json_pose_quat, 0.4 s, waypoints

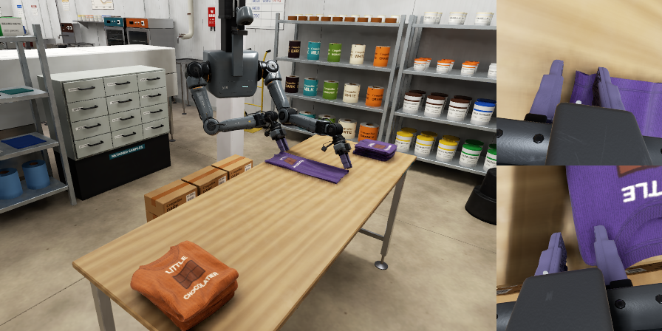R 430 186 34, 52 22 -82, 52 -85 10, 33. L 756 392 34, 63 8 -77, 49 -81 32, 35. Base. Camera 2065 -700 730, -85 34 -40, 36 93 2
{"right": {"position": [0.430, 0.186, 0.034], "rotation": [0.034, -0.915, -0.273, -0.297], "gripper": 0.033}, "left": {"position": [0.756, 0.392, 0.034], "rotation": [0.069, 0.891, 0.303, 0.330], "gripper": 0.035}, "base": [0.000, 0.000, 0.000]}

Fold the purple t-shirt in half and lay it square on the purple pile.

{"right": {"position": [0.429, 0.188, 0.053], "rotation": [0.062, -0.915, -0.269, -0.293], "gripper": 0.043}, "left": {"position": [0.749, 0.396, 0.053], "rotation": [0.046, 0.898, 0.298, 0.321], "gripper": 0.043}}
